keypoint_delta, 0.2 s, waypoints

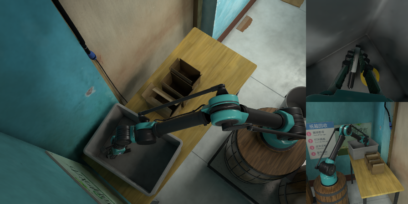R -390 1491 256, -44 88 -19, -27 7 96, 15. Camera 1537, -11 93 34, 99 11 0

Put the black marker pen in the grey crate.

R500513498505499481494501519
